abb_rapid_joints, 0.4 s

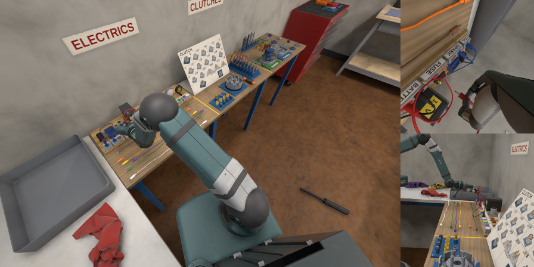R joints -34 53 101 -54 -85, 664 374 980, 98 -6 -19, 5 100 -4, 0, tips 19 37 105, 18 56 108, 7 45 62. Torso joints 686. Base. Camera 10 151 1629, 56 -18 -81, -30 -95 0
MoveAbsJ [-34.3,53.3,100.9,-54.4,-85.2], vmax, fine, tool0;
g_MoveTo 0.0;
Set_thumb [18.7,37.3,105.0];
Set_index [18.5,56.4,108.1];
Set_middle [6.7,45.4,62.3];
Set_torso [686.5];
Set_base [0.0,0.0,0.0];

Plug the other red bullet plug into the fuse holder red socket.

MoveAbsJ [-33.9,55.4,96.7,-52.3,-85.4], vmax, fine, tool0;
Set_thumb [19.7,48.4,99.9];
Set_index [21.5,43.4,100.1];
Set_middle [6.7,45.0,62.0];
